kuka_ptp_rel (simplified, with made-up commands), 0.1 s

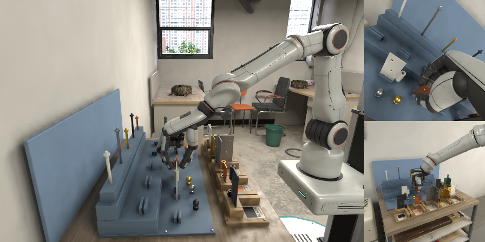R joints -16 8 110 -34 27 30, 670 147 15, 9 0 -100, 100 0 9, 19, tips 21 46 176, 34 87 178, 9 87 178, -14 57 94, -30 56 85. Torso joints 350. Base. Camera 675 801 359, -3 -96 -29, -100 4 0

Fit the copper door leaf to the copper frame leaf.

GRIP(11.4)
SET_thumb({thumb_x 0.0, thumb_y 1.9, thumb_z 0.0})
SET_index({index_x 0.0, index_y -2.0, index_z 0.0})
SET_middle({middle_x 0.0, middle_y -2.5, middle_z 0.0})
